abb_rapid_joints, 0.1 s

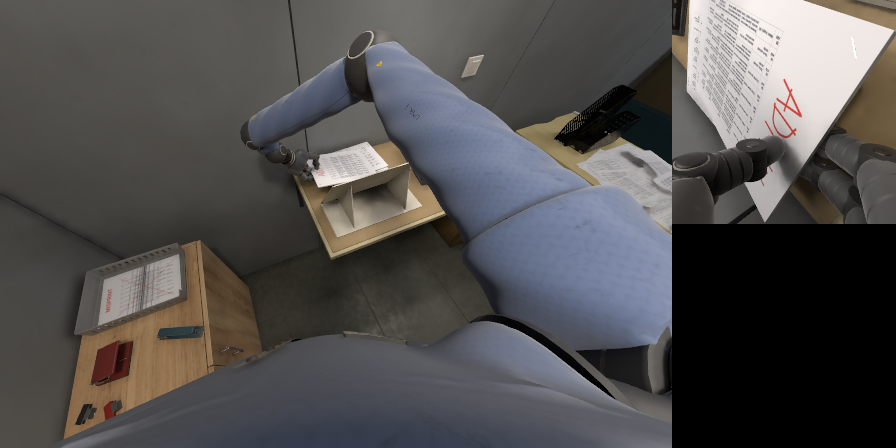R joints 92 -8 -129 70 -80 -18 42, 913 20 1012, 44 -49 -75, -49 57 -66, 4, tips 0 -11 173, 15 17 176, -15 15 177. Torso joints 926. Base. Head -5 56. Camera 131 -7 1729, 55 -5 -83, -9 -100 0
MoveAbsJ [92.4,-7.8,-128.7,69.6,-79.5,-17.8,41.5], vmax, fine, tool0;
g_MoveTo 4.4;
Set_thumb [0.0,-11.1,172.6];
Set_index [15.2,16.7,176.1];
Set_middle [-15.2,14.9,176.8];
Set_torso [926.2];
Set_base [0.0,0.0,0.0];
Set_head [-5.0,56.1];

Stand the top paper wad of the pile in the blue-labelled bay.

MoveAbsJ [96.9,-3.9,-126.8,76.4,-79.8,-18.2,46.3], vmax, fine, tool0;
g_MoveTo 0.0;
Set_thumb [0.0,13.1,159.1];
Set_index [15.2,-4.5,166.1];
Set_middle [-15.2,-9.1,164.6];
Set_torso [927.2];
